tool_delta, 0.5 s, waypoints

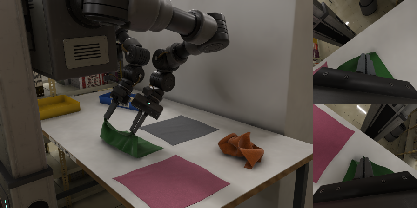R -97 406 1036, -53 75 -40, -85 -48 22, 2. L -217 407 1195, -53 75 -40, 3 48 88, 2. Base. Camera 514, -1 29 96, 100 4 0

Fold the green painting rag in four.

R468464493505496477498 L468536493494496524498 B500500500
